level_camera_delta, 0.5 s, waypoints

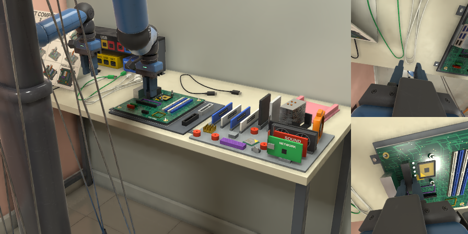R -111 628 1601, 0 100 0, 82 0 -58, 18. L -340 554 1645, 0 100 0, 82 0 -58, 32. Base. Camera 1489, -1 42 91, 100 3 0

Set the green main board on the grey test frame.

R500500500500500500514 L500500500500500500501 B500500500
